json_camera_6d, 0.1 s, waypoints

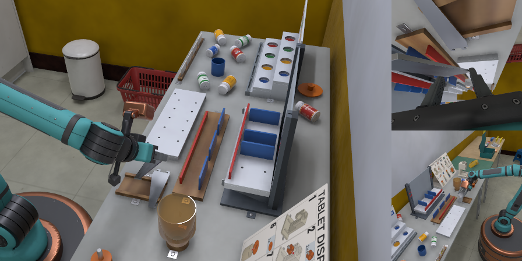R -116 72 1115, 46 19 87, -87 -10 48, 49. Base. Camera 868, 2 -77 -64
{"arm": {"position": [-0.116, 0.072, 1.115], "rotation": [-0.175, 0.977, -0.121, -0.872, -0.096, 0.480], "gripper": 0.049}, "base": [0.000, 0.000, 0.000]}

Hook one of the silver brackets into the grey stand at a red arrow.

{"arm": {"position": [-0.061, 0.059, 1.085], "rotation": [-0.252, 0.912, -0.323, -0.721, 0.046, 0.692], "gripper": 0.039}, "base": [0.000, 0.000, 0.000]}
